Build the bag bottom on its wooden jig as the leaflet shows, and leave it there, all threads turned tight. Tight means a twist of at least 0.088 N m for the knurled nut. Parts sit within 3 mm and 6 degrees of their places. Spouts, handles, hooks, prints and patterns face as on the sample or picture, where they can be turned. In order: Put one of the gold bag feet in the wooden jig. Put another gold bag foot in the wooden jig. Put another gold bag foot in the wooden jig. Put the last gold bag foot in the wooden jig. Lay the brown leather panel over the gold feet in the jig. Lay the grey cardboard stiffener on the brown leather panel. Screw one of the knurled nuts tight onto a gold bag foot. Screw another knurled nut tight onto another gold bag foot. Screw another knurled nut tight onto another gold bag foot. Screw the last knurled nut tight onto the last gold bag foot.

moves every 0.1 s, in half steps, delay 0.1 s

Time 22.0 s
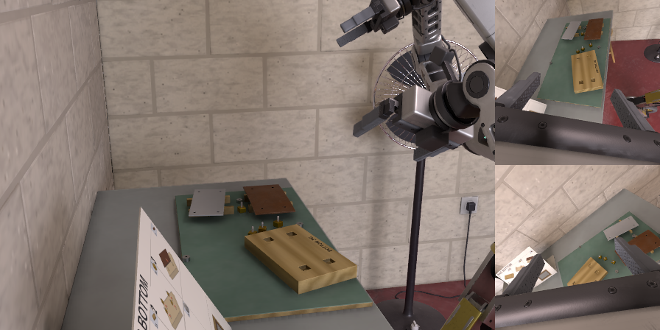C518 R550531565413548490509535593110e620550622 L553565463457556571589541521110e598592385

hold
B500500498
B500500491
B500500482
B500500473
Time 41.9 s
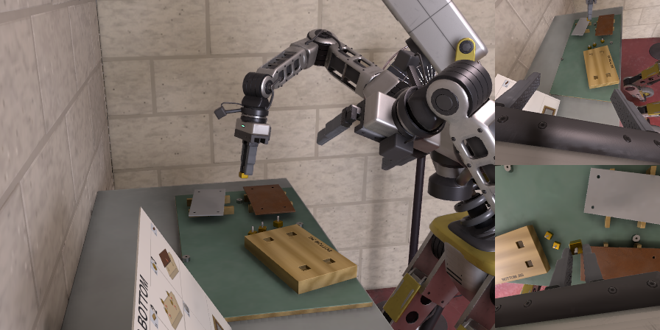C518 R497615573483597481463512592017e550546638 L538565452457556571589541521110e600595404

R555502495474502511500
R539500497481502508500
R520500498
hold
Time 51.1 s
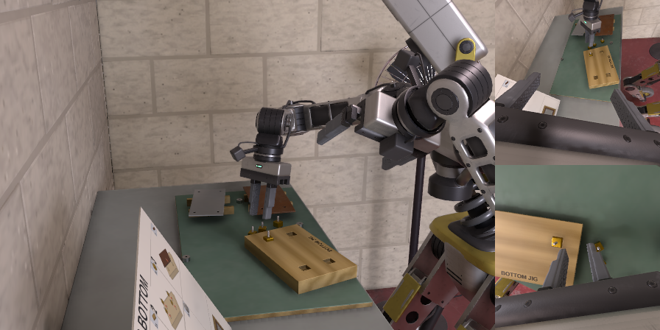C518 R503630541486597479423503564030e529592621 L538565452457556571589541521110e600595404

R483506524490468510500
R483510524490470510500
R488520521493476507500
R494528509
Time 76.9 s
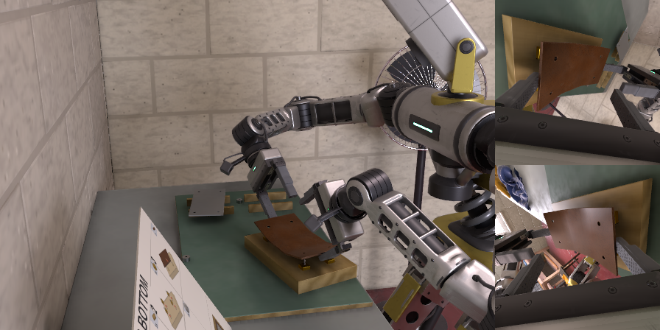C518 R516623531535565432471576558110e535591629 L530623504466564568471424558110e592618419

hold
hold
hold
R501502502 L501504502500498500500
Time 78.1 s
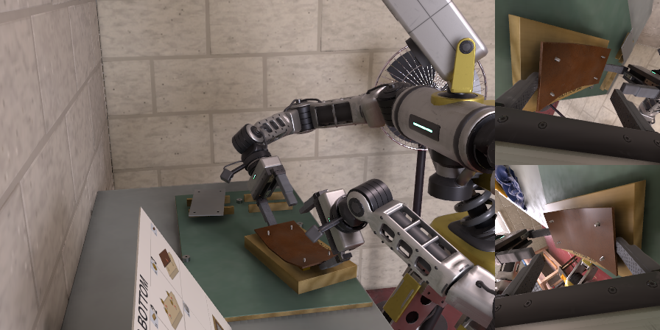C518 R516627531536565432471576558110e535593629 L530627505465565568471424557110e595620419

L500500500
hold
R498500504 L502500496
R494500509 L504500492
R492500513 L506500488
R493500515 L507498485
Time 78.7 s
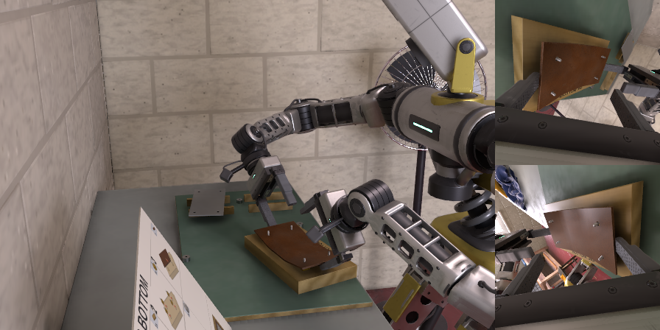C518 R516627532535565432471576558110e536592629 L530627504465565568471424558110e596620418

R492496516 L508496484
R491490519 L512490482
R487472524 L513474476
R485460528 L512460472500500500494
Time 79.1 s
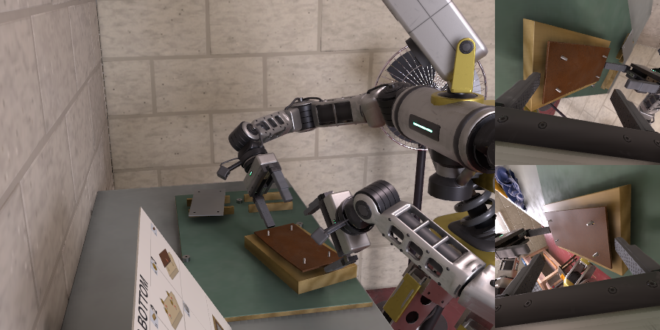C518 R514626535536565432471576557110e537592631 L532626500465564568471424557110e599617416

R482472527500494507500 L507468465496498501500
R477496531500488514500 L502484457487496499483
R469508539501484519500 L496490432477494499500
R463510548502480523500e501488504 L496486407468492500484
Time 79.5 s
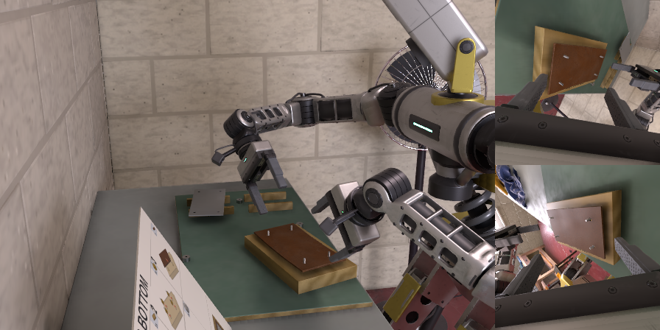C518 R511621541535566433466575557110e538589633 L534620494464566566470425559090e601611411

R460510550502478528500 L497484395464490498500
R458510552502476528500 L497484392464488498484
R458510552504476527500 L497484392463488499500
R459510553504478527500 L497484392463490499484
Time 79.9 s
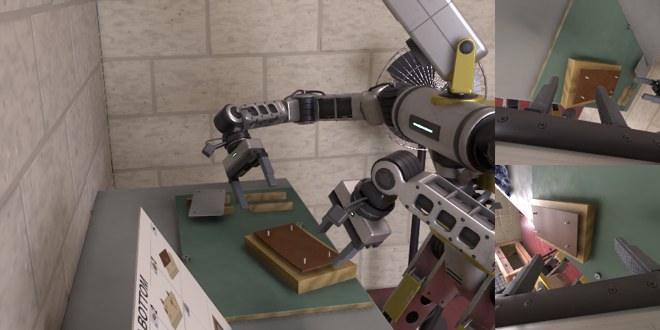C518 R502623553531574441442565550110e538587634 L533617470460581543464443574055e606600405

R459510553502478528500 L496482393463490499500
R458510552502476528500 L497482399466490500494
R458510552502476528500 L498486421473492500500
R458510552502478528500 L499492447483494500500
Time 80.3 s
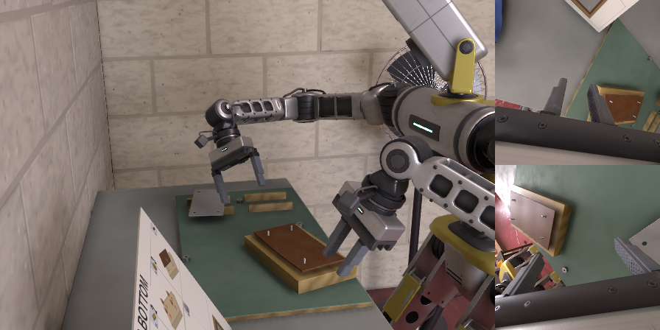C518 R493625565525581447422549539110e538586634 L532613447458589516458465584033e611591401

R456510553502478528500 L499496474
R457510550504478527500 L500498493497500500500
R457510550504478527500
R457508550502476528500
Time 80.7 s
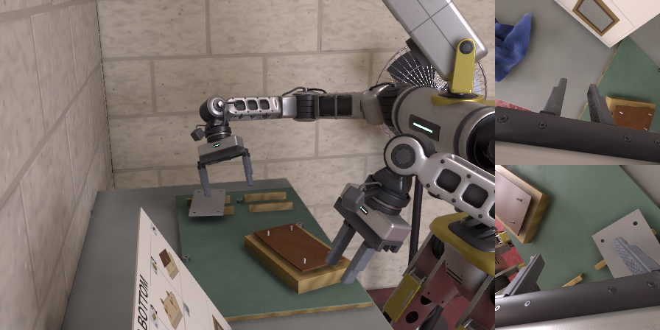C518 R483628576516587453408531525110e538586634 L532611440458590508456472586033e612589401

R458508552502476528500
R457510550502478528500
R459518546503480525500
R466528539503482522500
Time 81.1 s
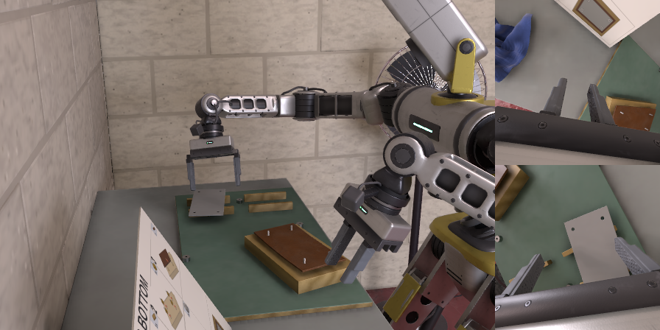C518 R474629588506590457401511508110e539585635 L532611440458590508456472586033e612589401

R480534524502488513500
R494534509501496504500
R500522500
R500506500
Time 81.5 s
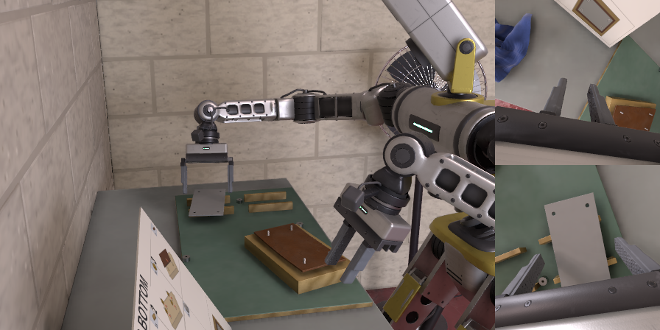C518 R469636593500591458400500499110e539587634 L532611440458590508456472586033e612589401

hold
hold
R502512499
R500522497
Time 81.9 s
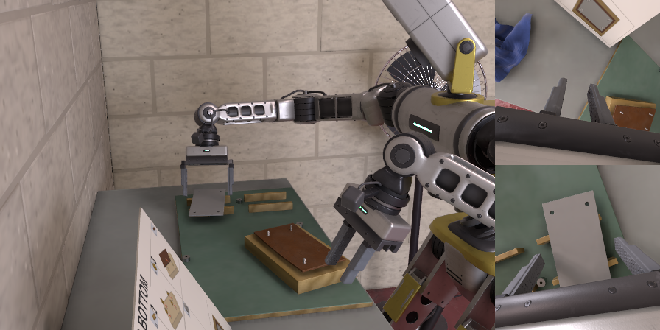C518 R469637593500591458400500500110e539588634 L532611440458590508456472586033e612589401

R499526498
R500520500
R501512502
hold
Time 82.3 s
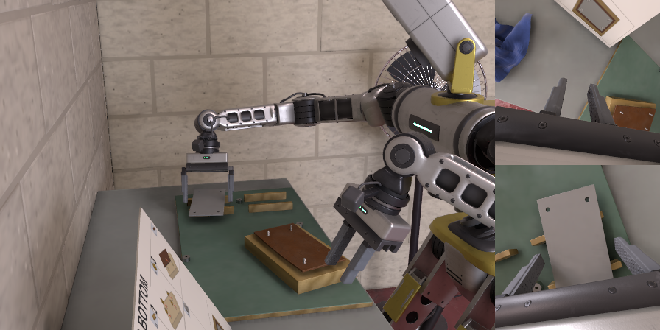C518 R469642593500591458400500499110e539589634 L532611440458590508456472586033e612589401

hold
R500500500500500500476
hold
hold
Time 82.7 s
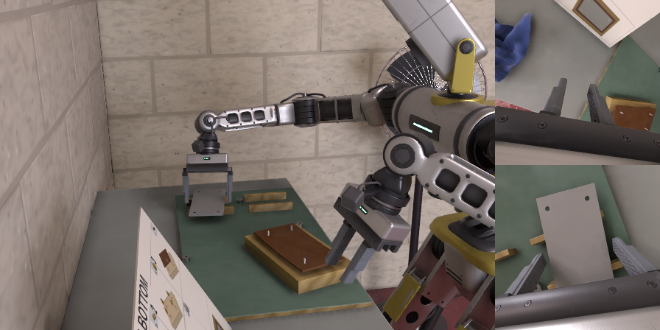C518 R469642593500591458400500499089e539589634 L532611440458590508456472586033e612589401

R500500500500500500497
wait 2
R499484498
R500466497
R509446489500498500500
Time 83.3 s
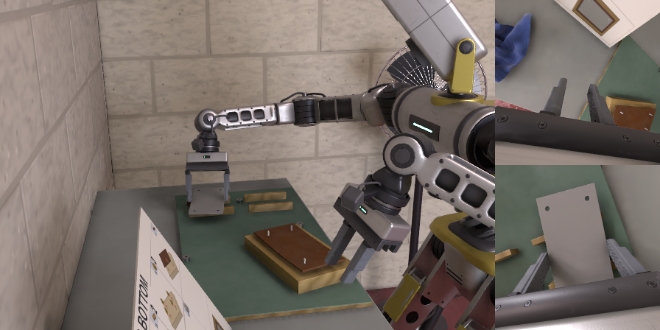C518 R469640593500591458400500500087e539589634 L532611440458590508456472586033e612589401

R520436476500496500500
R536452450500492500500e508480511
R551476427500486500500
R561492416500484500500
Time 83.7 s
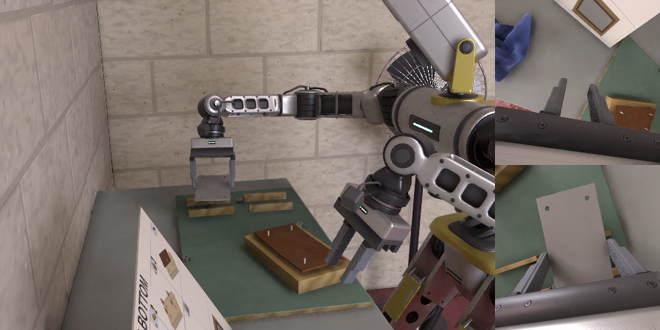C518 R475629585502591459400500495087e540585636 L532611440458590508456472586033e612589401

R562498415500486500500
R562500415499486498500
R562498415499484498500
R561498416500484500500
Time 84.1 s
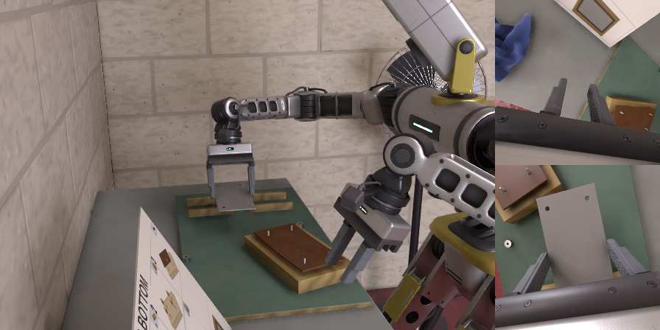C518 R489629566507591459401500484087e540586636 L532611440458590508456472586033e612589401

R561498416500484500500
R561498416499486498500
R561498416499486498500
R561498416500484500500e470502460
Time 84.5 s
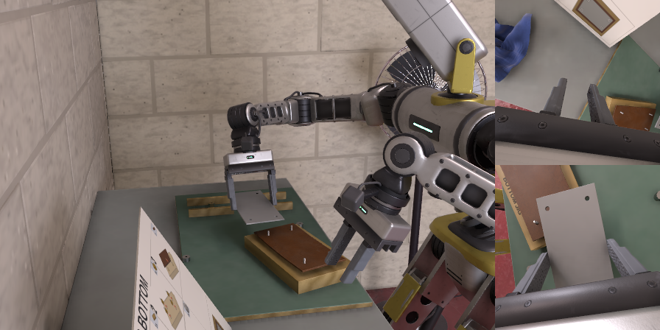C518 R500628549511591460404500474087e535588630 L532611440458590508456472586033e612589401

R561498416500484500500
R563496416500486500500
R562498417500486500500
R555504425500486500500
